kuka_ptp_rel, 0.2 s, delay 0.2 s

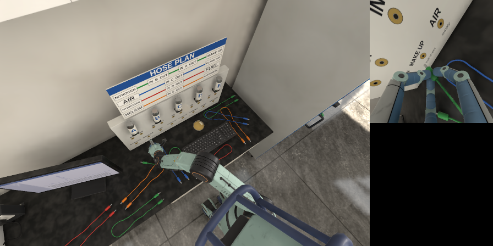R joints -30 44 95 -114 30 -45, 633 267 92, 77 -3 -63, -63 0 -77, 8, tips 0 -9 142, 13 5 144, -12 5 144. Torso joints 268. Base. Camera 166 309 1216, 39 -26 -89, -54 -84 1

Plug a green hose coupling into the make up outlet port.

PTP_REL {A1 0.37, A2 0.88, A3 -1.12, A4 0.00, A5 -0.60, A6 -0.48}
GRIP(0.0)
